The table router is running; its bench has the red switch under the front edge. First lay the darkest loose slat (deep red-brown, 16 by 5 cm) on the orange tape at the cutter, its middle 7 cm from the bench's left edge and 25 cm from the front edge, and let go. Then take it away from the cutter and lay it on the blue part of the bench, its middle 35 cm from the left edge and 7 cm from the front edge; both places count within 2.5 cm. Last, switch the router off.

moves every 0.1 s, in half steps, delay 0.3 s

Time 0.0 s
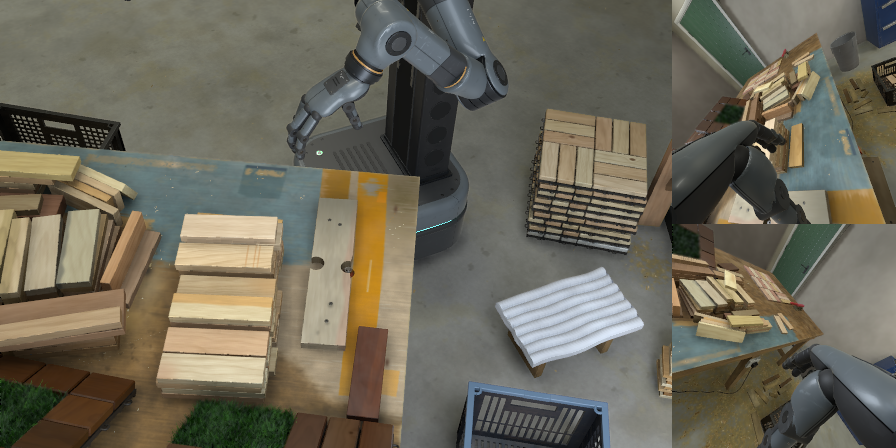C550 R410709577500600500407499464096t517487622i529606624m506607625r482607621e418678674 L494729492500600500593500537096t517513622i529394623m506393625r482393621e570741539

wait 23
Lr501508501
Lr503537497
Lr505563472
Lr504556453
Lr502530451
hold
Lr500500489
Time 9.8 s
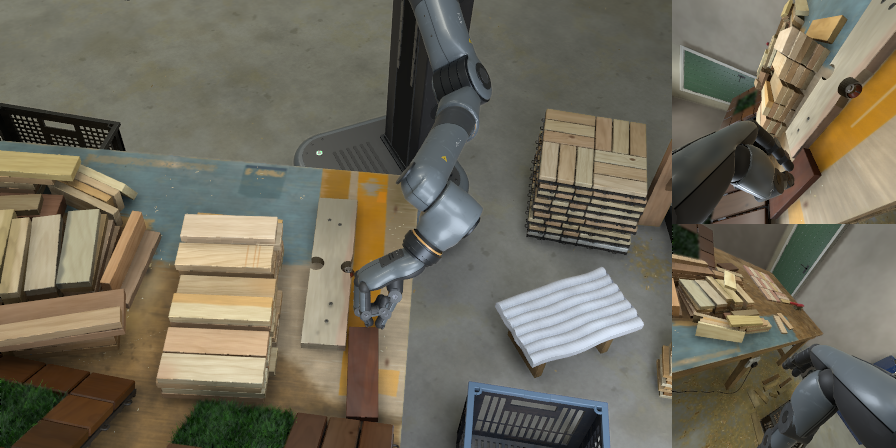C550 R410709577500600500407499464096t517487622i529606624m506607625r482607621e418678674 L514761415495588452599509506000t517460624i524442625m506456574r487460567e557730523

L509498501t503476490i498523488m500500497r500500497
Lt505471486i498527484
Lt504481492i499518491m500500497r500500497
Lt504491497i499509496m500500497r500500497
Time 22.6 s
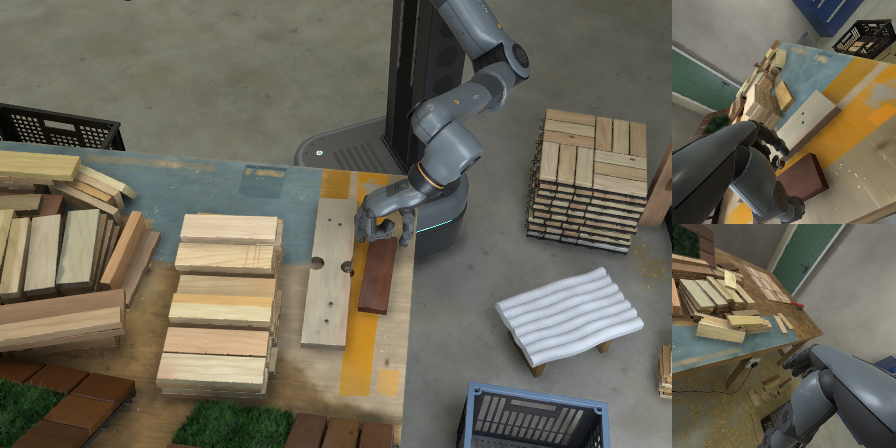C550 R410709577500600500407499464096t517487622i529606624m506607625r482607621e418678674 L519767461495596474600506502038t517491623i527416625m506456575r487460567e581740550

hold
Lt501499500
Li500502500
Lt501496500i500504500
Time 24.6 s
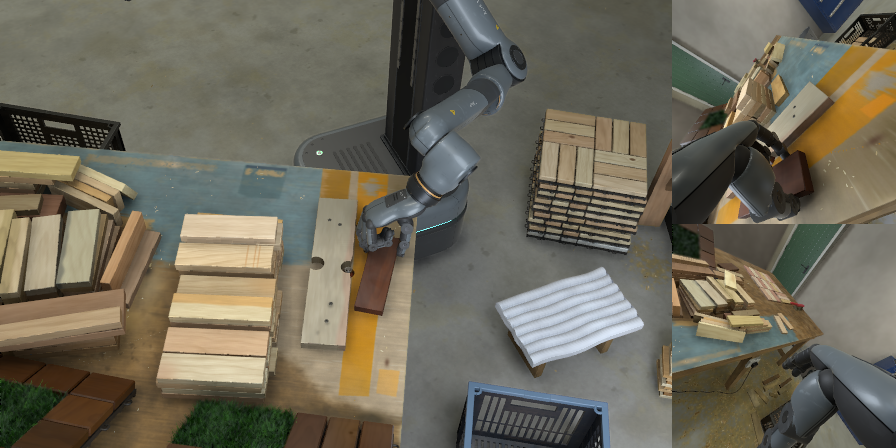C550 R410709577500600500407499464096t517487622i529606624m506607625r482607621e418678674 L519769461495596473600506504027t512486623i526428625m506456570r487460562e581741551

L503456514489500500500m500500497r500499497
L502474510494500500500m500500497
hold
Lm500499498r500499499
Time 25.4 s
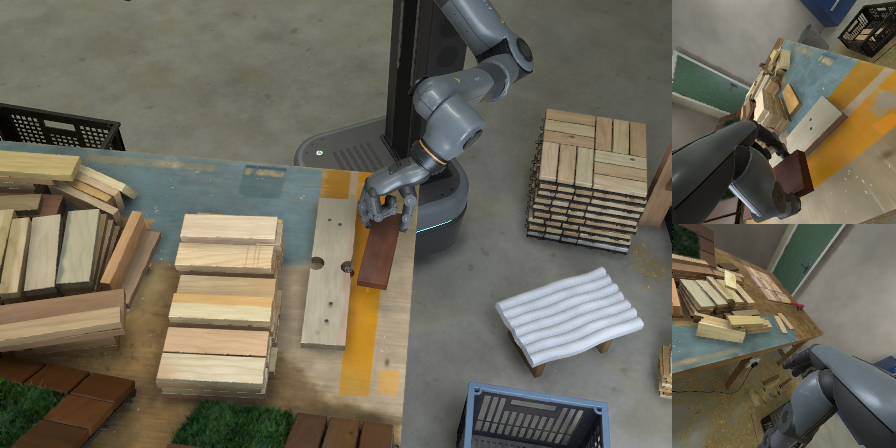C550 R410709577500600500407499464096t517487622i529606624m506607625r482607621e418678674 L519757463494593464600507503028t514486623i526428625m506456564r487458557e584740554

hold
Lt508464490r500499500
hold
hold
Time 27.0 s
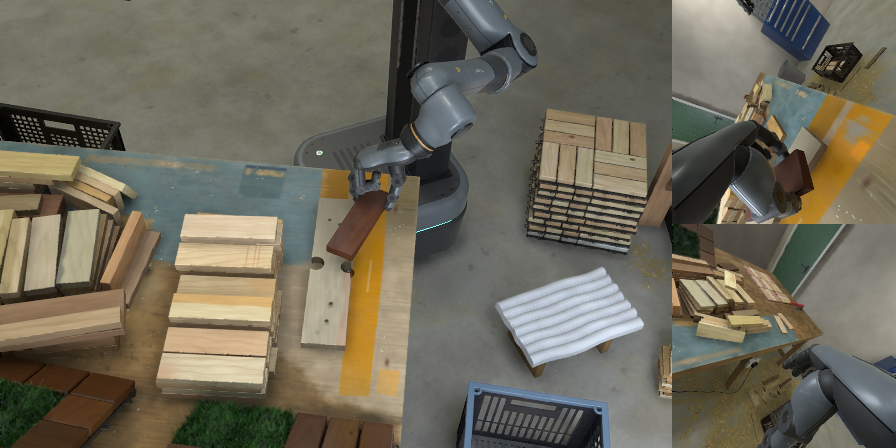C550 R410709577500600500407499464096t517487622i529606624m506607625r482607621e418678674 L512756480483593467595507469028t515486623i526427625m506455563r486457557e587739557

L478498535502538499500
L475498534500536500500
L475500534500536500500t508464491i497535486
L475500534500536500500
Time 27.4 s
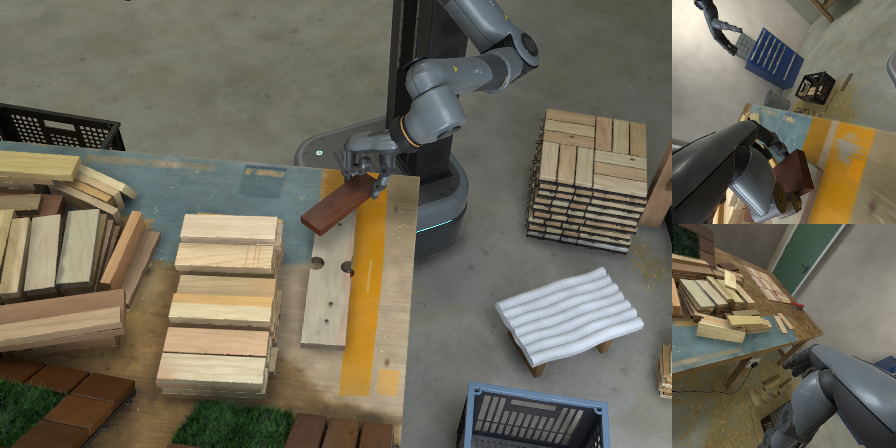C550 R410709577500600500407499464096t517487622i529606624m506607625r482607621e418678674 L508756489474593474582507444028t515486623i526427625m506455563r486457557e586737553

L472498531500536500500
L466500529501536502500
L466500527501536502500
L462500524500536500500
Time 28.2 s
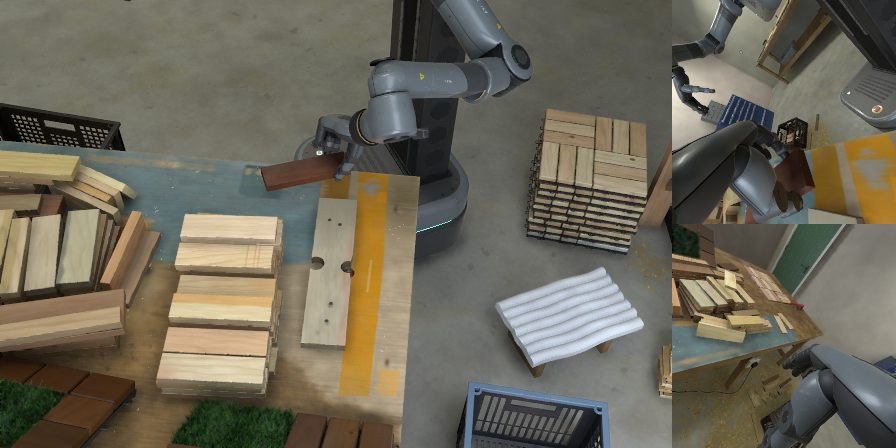C550 R410709577499600500407499464096t517487622i529606624m506607625r482607621e418678674 L494756503464593492540507409029t517486624i526427625m506455563r486457557e577735540

L425508496501534502500e433472437
L415518492500522500500e431468442
L412530491498508501500e428488462
L430544494e442510485
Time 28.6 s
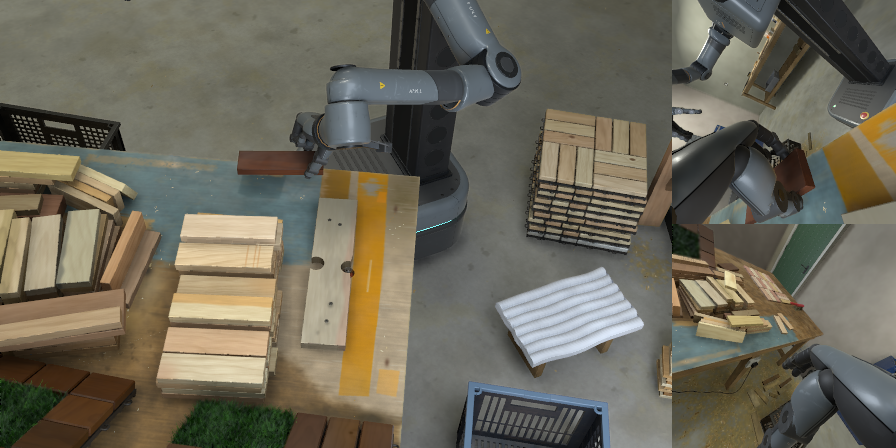C550 R410709577499600500407499464096t517487622i529606624m506607625r482607621e418678674 L481758504463593503513508401029t517486624i526427625m506455563r486457557e566728526

L454554499
L478548500501500502500
L491534499
L498518501t505464490
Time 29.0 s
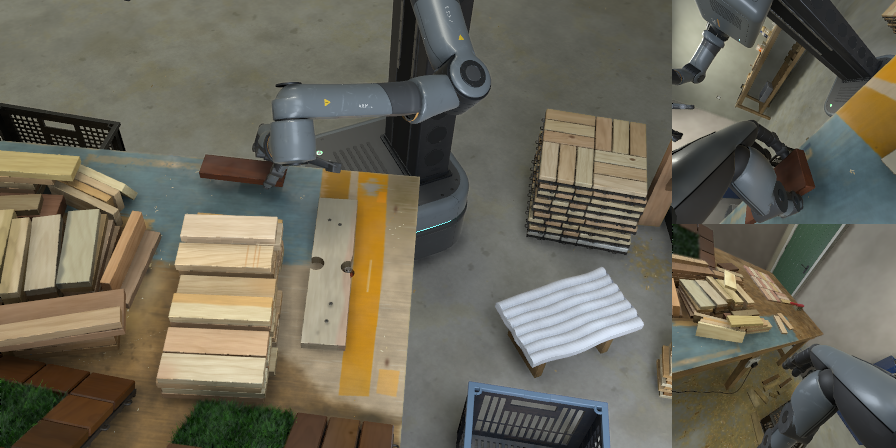C550 R410709577500600500407499464096t517487622i529606624m506607625r482607621e418678674 L464766503464593505505507400029t517486624i526427625m506455563r486457557e553728520

L501506502
hold
hold
Lt505471494i498529490
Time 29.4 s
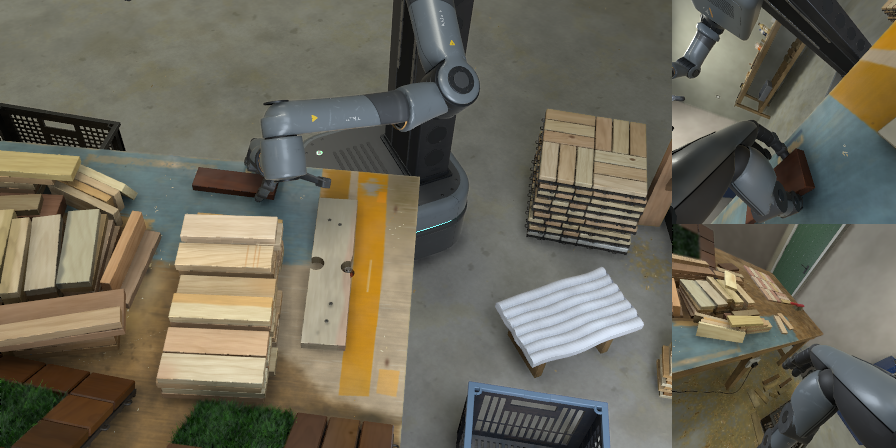C550 R410709577499600500407499464096t517487622i529606624m506607625r482607621e418678674 L462772502464593505505507400028t515486623i526427625m506455563r486457557e551730521

Lt502489499i499511498
Lt500501500i500499500
Lt500501500
Lt500501500i500498500
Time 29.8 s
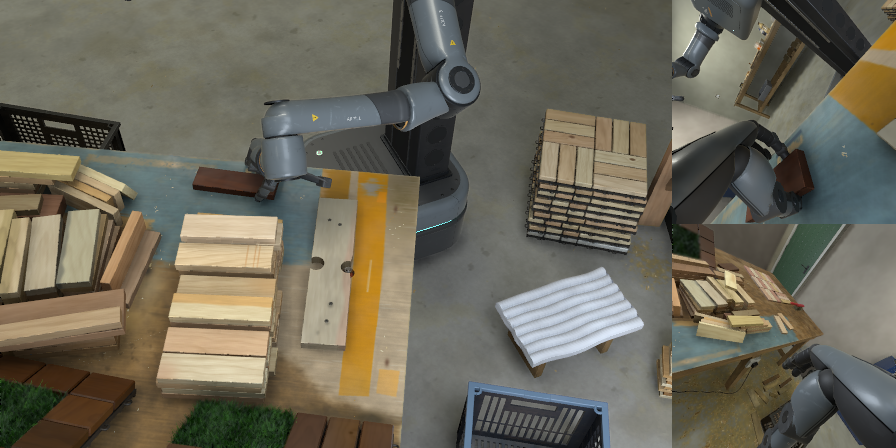C550 R410709577500600500407499464096t517487622i529606624m506607625r482607621e418678674 L462772502464593505505507400028t515486623i526427625m506455563r486457557e551730521

Lt500502500i500498500
Lt501504500i501495500m500500501r500500501
Lt502507500i501489500m500501505r500501505
Li501489500m500500506r500503507
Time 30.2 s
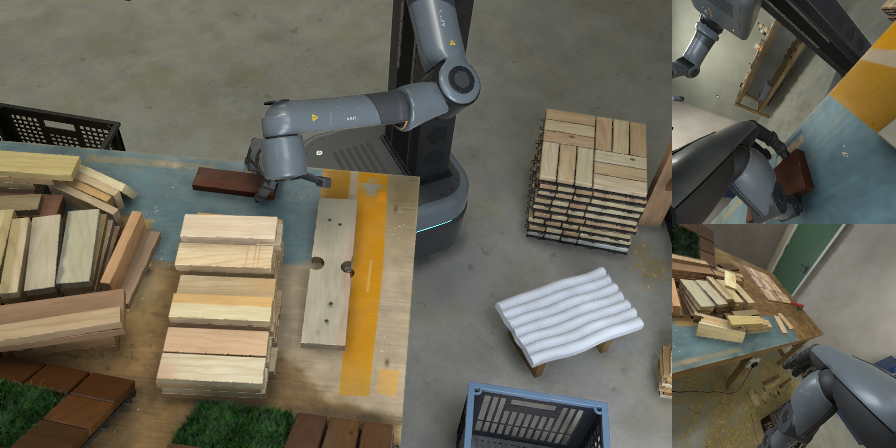C550 R410709577500600500407499464096t517487622i529606624m506607625r482607621e418678674 L462772503464593505505507400032t515488623i526425625m506455563r486457557e551730521

Lt503506500i501494500m500500506r500502507
L502502499i500499500m500500506r500501505
L501482497499498498500t503504500i500502500m500500505r500500503
L502458499497498497500m500500504
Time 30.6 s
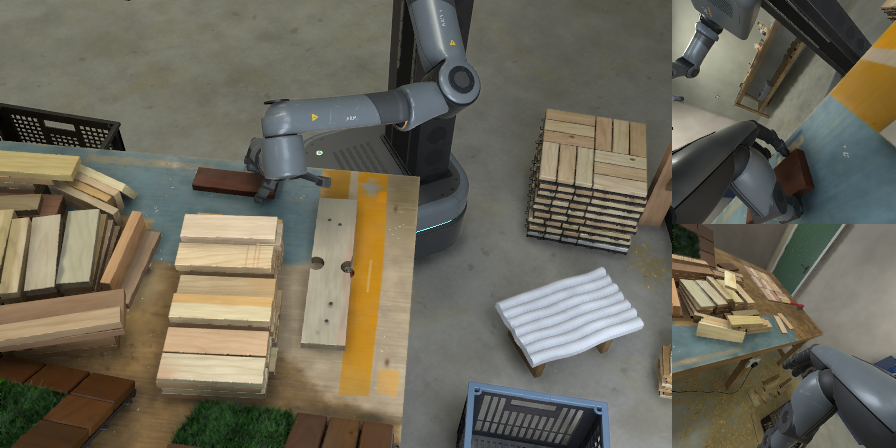C550 R410709578500600500407499464096t517487622i529606624m506607625r482607621e418678674 L462772503463593505505507400040t515492623i527415625m506456568r487459562e551730521

L502442521485500495500t500498500m500500502r500500501
L503440544473500492500t499497500
L504462561468500490500t499496500
L505488569466500490500
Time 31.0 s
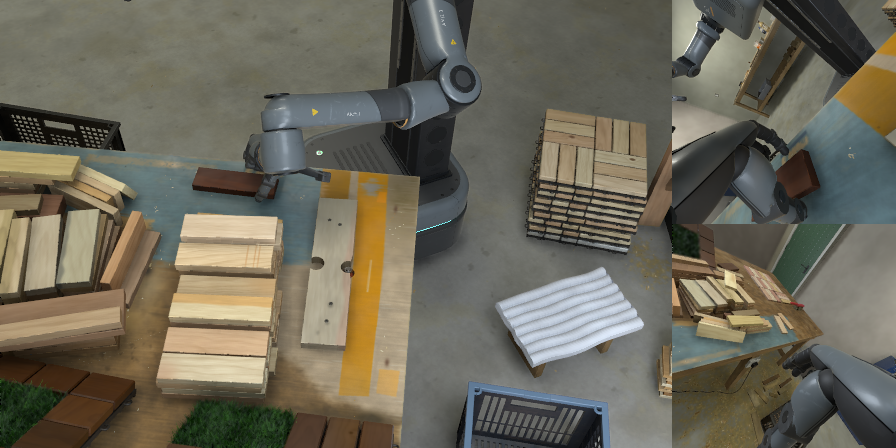C550 R410709577500600500407500464096t517487622i529606624m506607625r482607621e418678674 L462766503465594502506504400043t518495623i527416625m506456574r487459566e554727520

L504502572464500491500
L502504568464500491500
L503510566465500488500
L502518562465500488500
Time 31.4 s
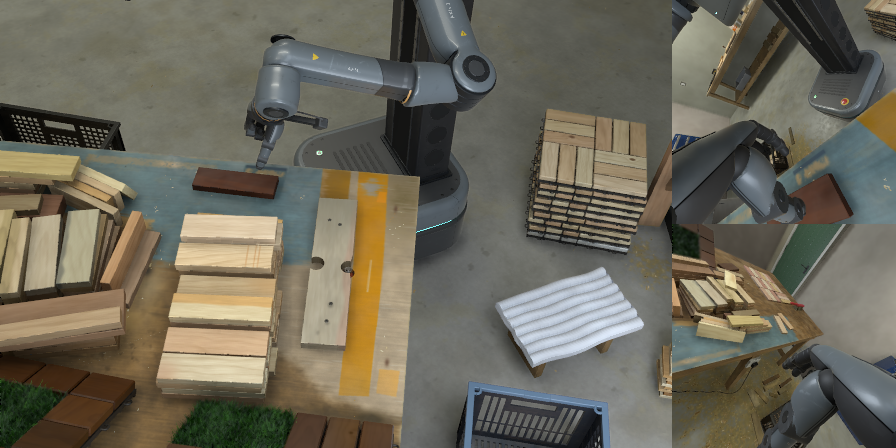C550 R410709577500600500407499464096t517487622i529606624m506607625r482607621e418678674 L463759516472593478505478403039t517492623i527416625m506456575r487459566e559722519

L499530556465500488500
L498538553463500489500
L498548542464500491500
L497560536466502490500
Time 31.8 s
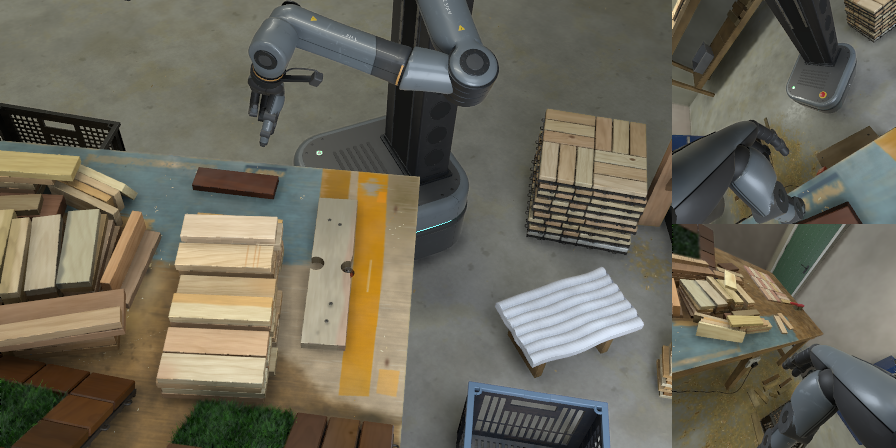C550 R410709577500600500407499464096t517487622i529606624m506607625r482607621e418678674 L464763529480586452502452412039t517492623i527416625m506456575r487459566e556718516

L497570529466502490500
L494576522466500490500
L493570516473500492500
L495558509485502495500
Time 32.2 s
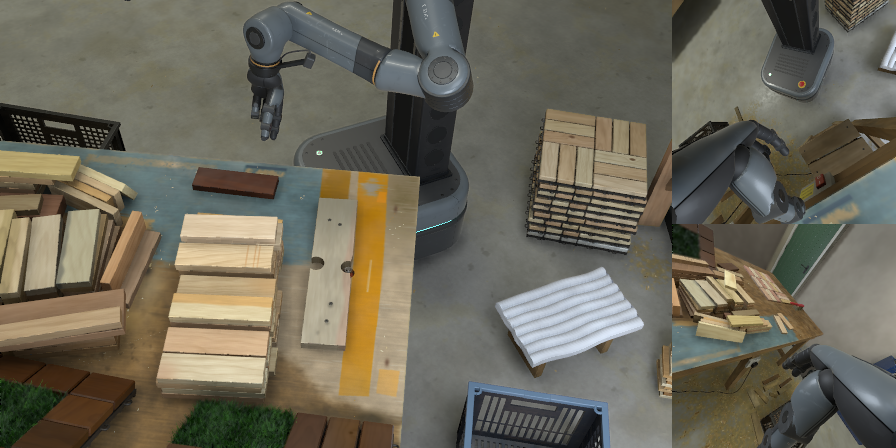C550 R410709577499600500407499464096t517487622i529606624m506607625r482607621e418678674 L464774537486570430497429429039t517492623i527416625m506456575r487459566e544724516

L499534503493502499500
hold
hold
L501500502
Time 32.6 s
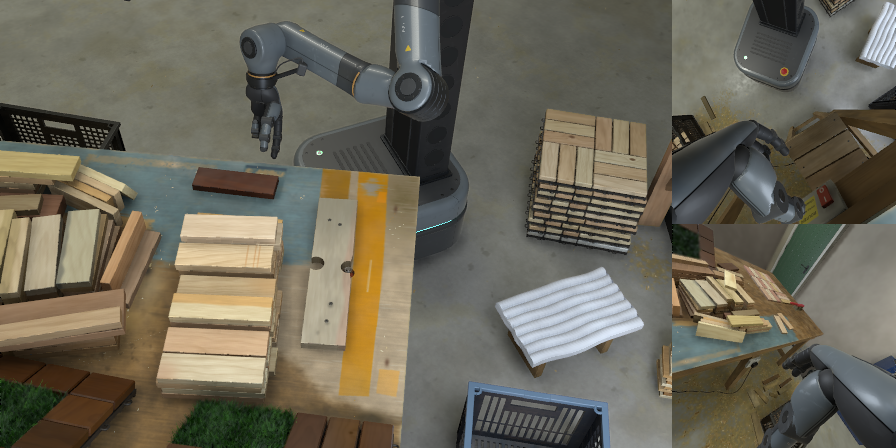C550 R410709577500600500407499464096t517487622i529606624m506607625r482607621e418678674 L463788539489558419493418443039t517491623i527416625m506456575r487459566e537731520

hold
hold
hold
hold
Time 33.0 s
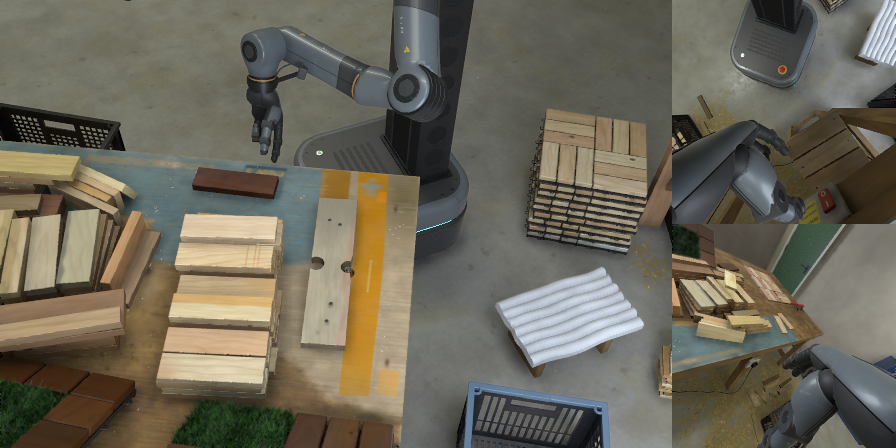C550 R410709577500600500407499464096t517487622i529606624m506607625r482607621e418678674 L463788539489557419493418443039t517491623i527416625m506456575r487459566e537731520

hold
hold
hold
hold
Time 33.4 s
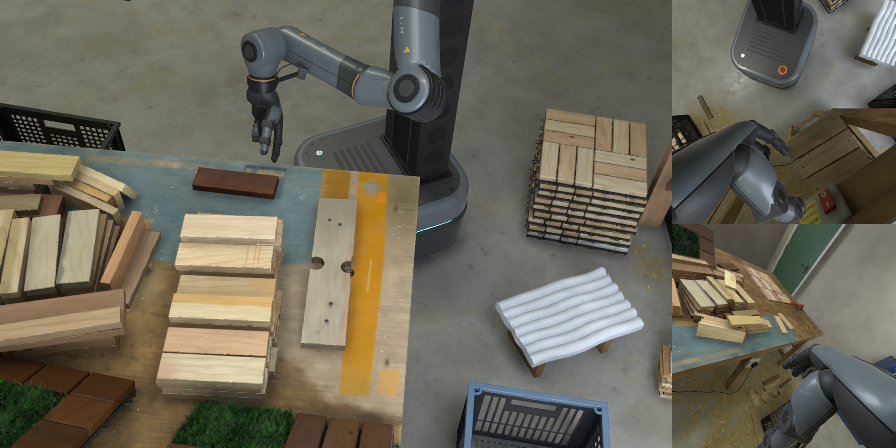C550 R410709577500600500407499464096t517487622i529606624m506607625r482607621e418678674 L463788539489557419493418443039t517491623i527416625m506456575r487459566e537731520

hold
hold
hold
hold
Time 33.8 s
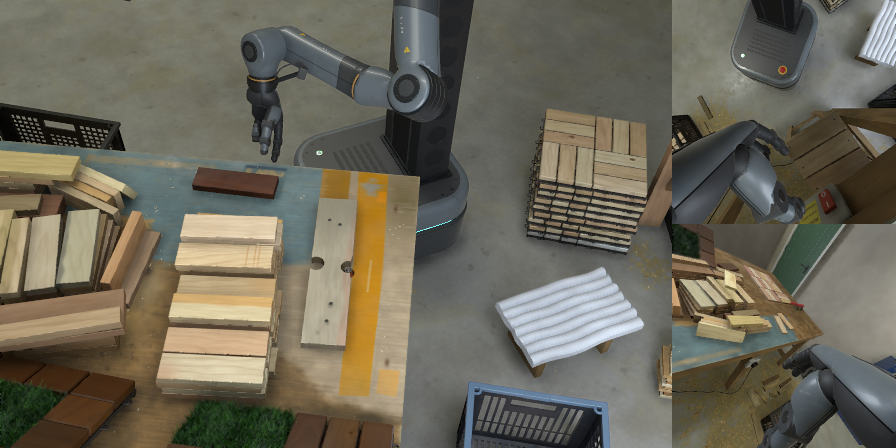C550 R410709577500600500407499464096t517487622i529606624m506607625r482607621e418678674 L463788539489557419493418443039t517491623i527416625m506456575r487459566e537731520

L505514491
L510530483
L513538479
L514540475
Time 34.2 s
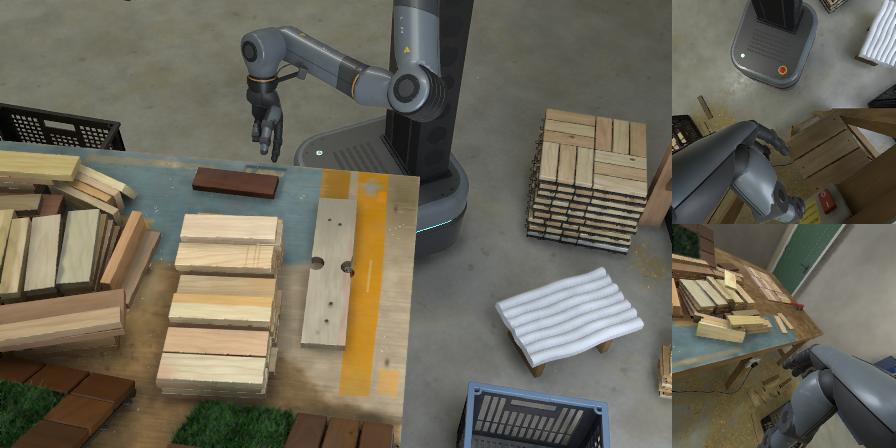C550 R410709577500600500407499464096t517487622i529606624m506607625r482607621e418678674 L463788539489557419493418443039t517491623i527416625m506456575r487459566e537731520

L510538472
L505532470
L500524470
L499516470
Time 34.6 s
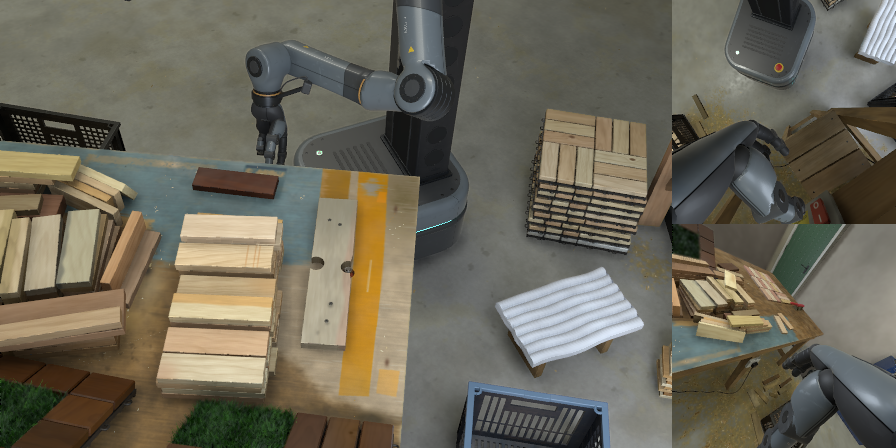C550 R410709577500600500407499464096t517487622i529606624m506607625r482607621e418678674 L466797534489557419493418443039t517491623i527416625m506456575r487459566e541730519

L496512476
L496510480
L498506484t499505501
L499500492t499508501
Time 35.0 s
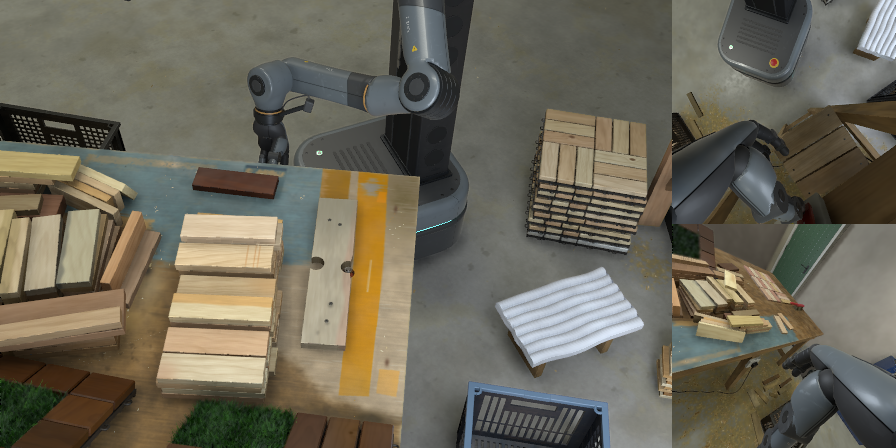C550 R410709577500600500407499464096t517487622i529606624m506607625r482607621e418678674 L466802528489557419493418443036t517488623i527416625m506456575r487459566e542730519

L501492513t499511501
L501482534t499513500
L496460547t499511500
L490442549t500501500
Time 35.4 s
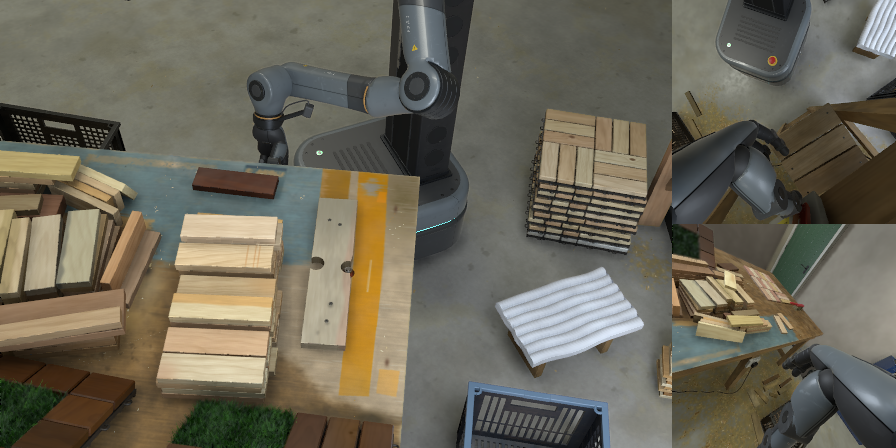C550 R410709577500600500407499464096t517487622i529606624m506607625r482607621e418678674 L466802527489557419493418443032t517484624i527416625m506456575r487459566e542730519

L485442538t501497500
L487452527t501495500
L492472512
hold
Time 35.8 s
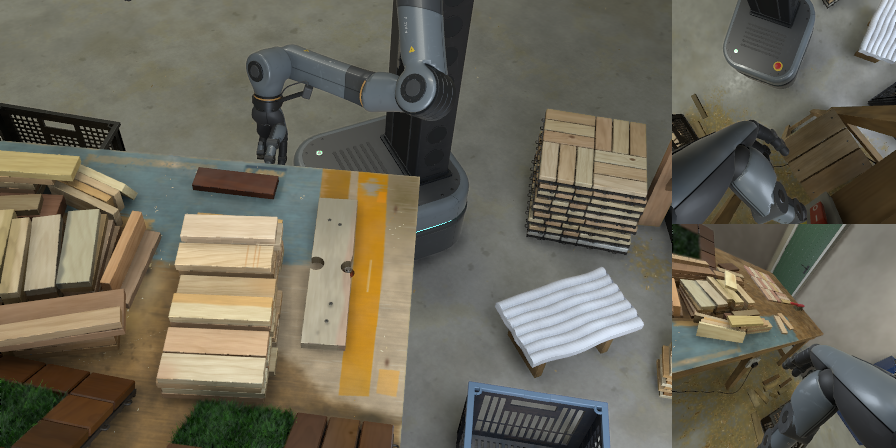C550 R410709577500600500407499464096t517487622i529606624m506607625r482607621e418678674 L464793537489557419493418443043t516496624i527416625m506456575r487459566e538731520

hold
hold
hold
hold
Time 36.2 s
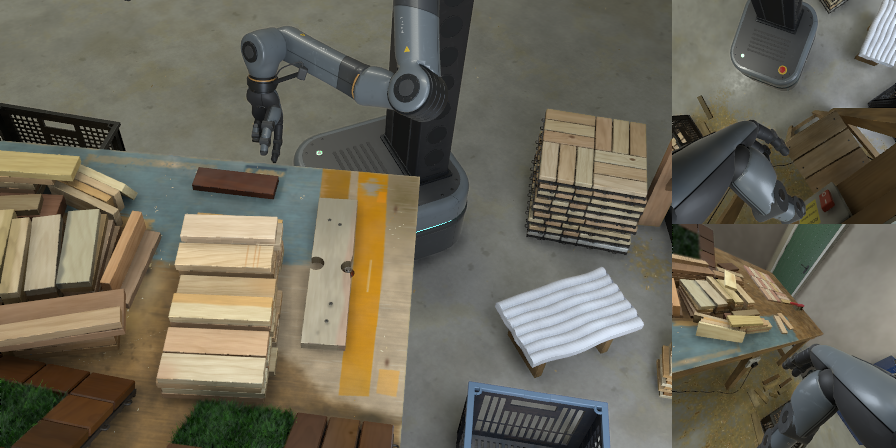C550 R410709577500600500407499464096t517487622i529606624m506607625r482607621e418678674 L463788539489558419493418443039t517492624i527416625m506456575r487459566e537731520

hold
hold
L503484518t500507500i501493500
L506468536t500513500i501487500
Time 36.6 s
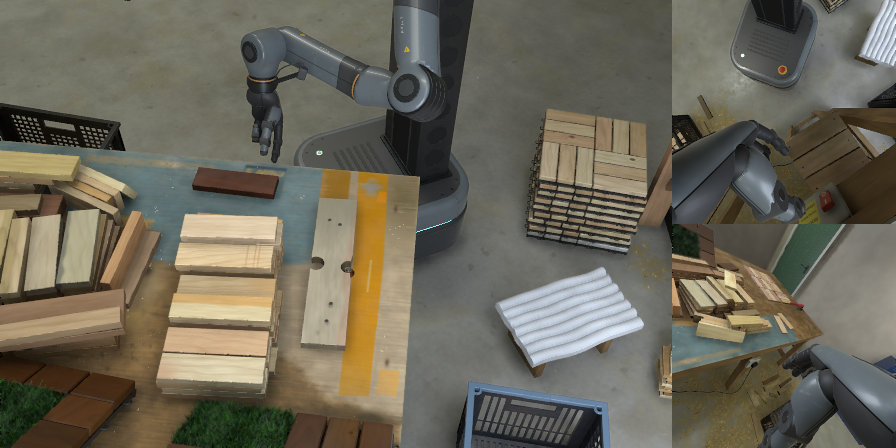C550 R410709577500600500407499464096t517487622i529606624m506607625r482607621e418678674 L463788539489557419493418443039t517492624i527416625m506456575r487459566e537731520

L506466541t500516499i501486500
L504470535t500516498i501488500e485516511
L502482521i501490499e490514508
hold
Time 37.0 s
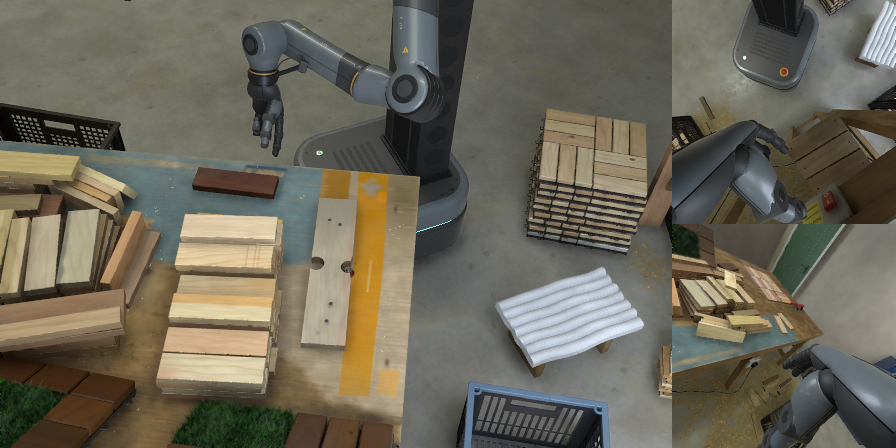C550 R410709577500600500407499464096t517487622i529606624m506607625r482607621e418678674 L464784544489558419493418443052t517500624i528407625m506456575r487459566e535733520

hold
hold
hold
hold
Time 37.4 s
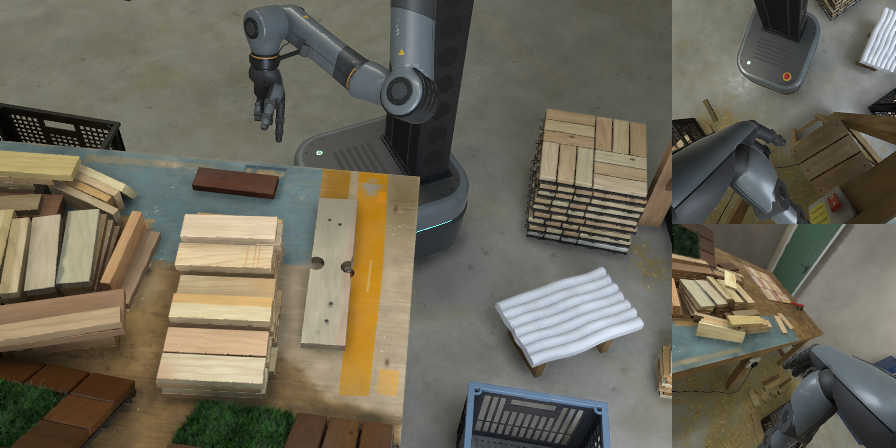C550 R410709577500600500407499464096t517487622i529606624m506607625r482607621e418678674 L464781548489557419493418443070t517513622i529395624m506456575r487459566e534734521

hold
hold
hold
hold
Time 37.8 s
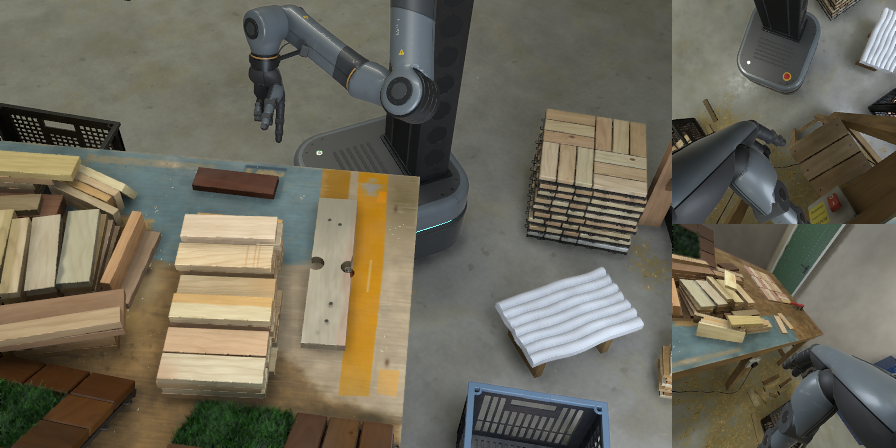C550 R410709577500600500407499464096t517487622i529606624m506607625r482607621e418678674 L464781548489557419493418443071t517513622i529396624m506456575r487459566e534734521

hold
hold
hold
hold
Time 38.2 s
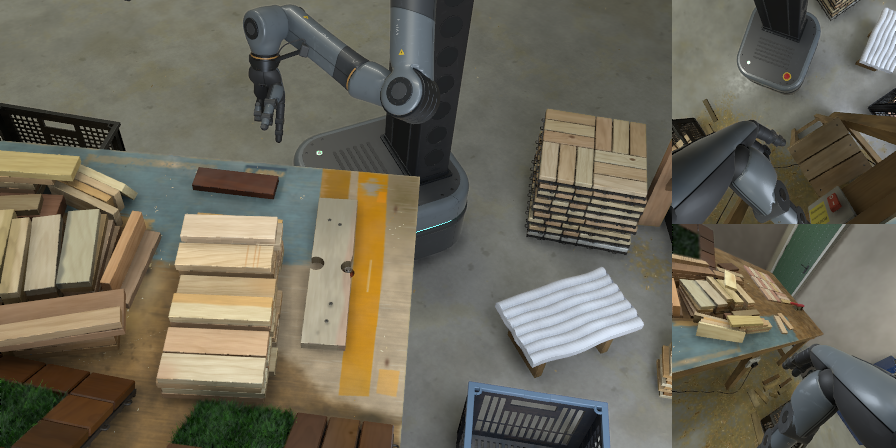C550 R410709577500600500407499464096t517487622i529606624m506607625r482607621e418678674 L464781548489557419493418443071t517513622i529396624m506456575r487459566e534734521

done
